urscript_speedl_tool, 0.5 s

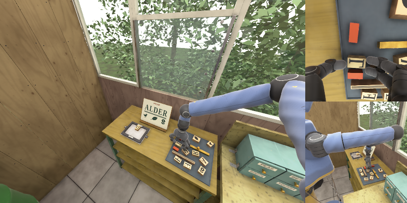R 212 788 482, 0 100 0, 80 0 -60, 49, tips 0 -36 159, 15 35 161, -15 35 161. Camera 1665, 0 58 81, 100 0 0

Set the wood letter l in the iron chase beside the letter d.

speedl(in_tool([0.000, 0.000, 0.000, 0.00, 0.00, 0.00]), a=5)
rq_move(210)
set_thumb([0.000, 0.014, -0.003])
set_index([0.000, -0.010, -0.002])
set_middle([0.000, -0.010, -0.002])
